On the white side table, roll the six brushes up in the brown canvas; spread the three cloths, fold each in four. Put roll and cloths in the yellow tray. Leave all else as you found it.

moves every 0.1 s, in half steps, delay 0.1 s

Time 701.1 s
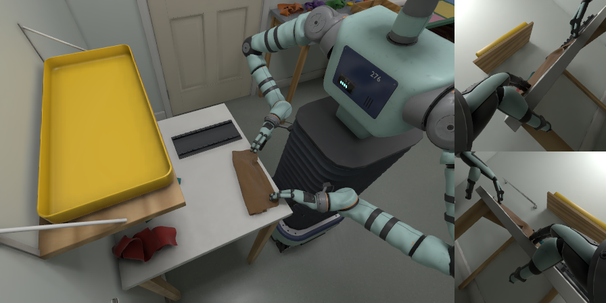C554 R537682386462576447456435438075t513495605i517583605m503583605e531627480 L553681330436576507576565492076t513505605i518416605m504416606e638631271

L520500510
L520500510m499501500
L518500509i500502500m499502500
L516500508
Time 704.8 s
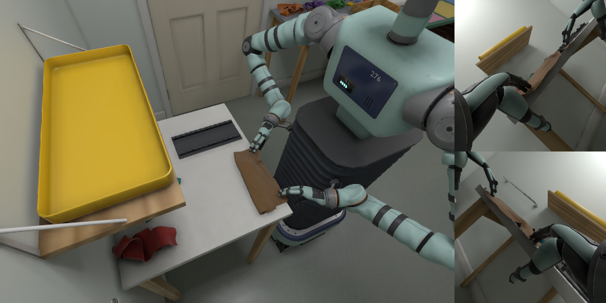C554 R536682387463577448455436438077t513495605i518585605m503585606e531626480 L560682334436576507576565492076t513505605i518417605m504417605e643631273

R504500502i500494501 Lm500503500
Rm500495500
L500502500i500505501
Ri500494501
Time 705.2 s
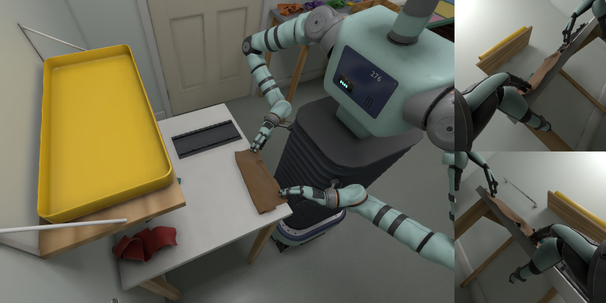C554 R537682387462577448455436438076t513495605i518584605m504584605e531626480 L560682334436576507576565492076t513505605i518416606m503417605e643631273

R502502501 Li500505500
hold
Ri500494501
hold
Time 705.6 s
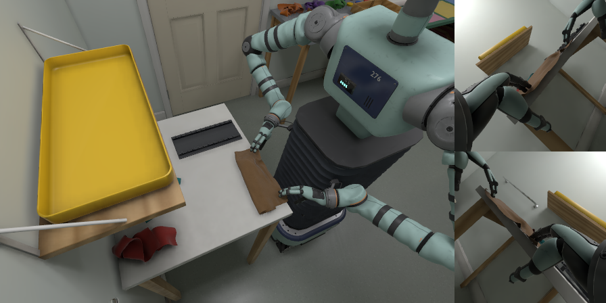C554 R537682387462577448455436438076t513495605i518584605m504583605e531626480 L560682334436576507576565492076t513505605i518417605m503417605e643632273

Lm500504501
R500500500t500501500i500496501m500498500 L500500500t500499500i500503500m500502500
R501498498t500506501i500494501m500497500 L498498499t500494501i500505501m500503500
R501496498t500507501i500494501 L497496501t500493501i500506501
R499496497t500507501i500493501m500496500 L497494501501500498500t500494501m500503500
R499496497t500507501i500493501 L497494501i500505501
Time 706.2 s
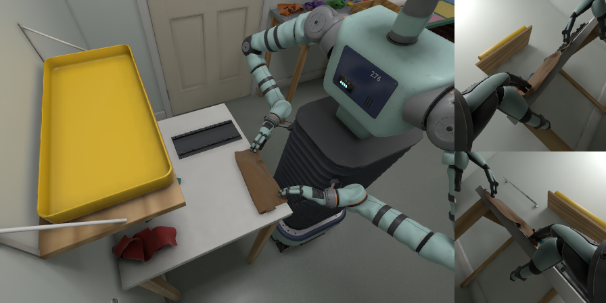C554 R536681386463577448455436438070t513499605i518582605m504582605e531626480 L560681334436577507576564492070t513501605i518418605m503418605e643631273

R499494497t500499499i500495500m500495500 L497494501t500497500i500505500m500502500
R499494497m500495501 L497494501t500496500i500505500m500502500
R499494497t500497499i500496500m500495501 L496494500t500495500i500505500m500503500
R499494497t500501499i500496500m500495500 L497494501t500496500i500505500m500503500
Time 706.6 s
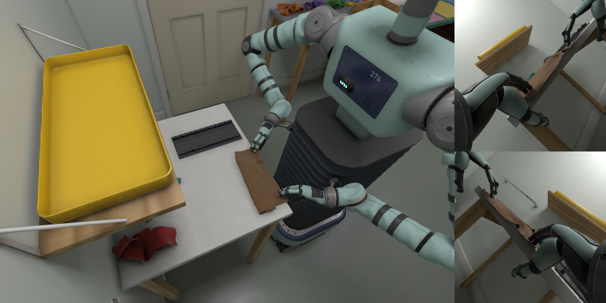C554 R536680386463577448455436437062t513502605i518577605m504577605e531626480 L559680334436577507576564492062t513496606i518423606m503421605e643631272

R499494497t500503500i500495500m500495500 L497494501t500503499i500503500m500505501
R499494497t500508500i500496500m500495500 L497494501t500499499i500503500m500505501
R499494497t500504500i500496500m500495500 L497494501t500496499i500504500m500505500
R499494497t500503500i500495500m500495500 L496494503t500493499m500505499
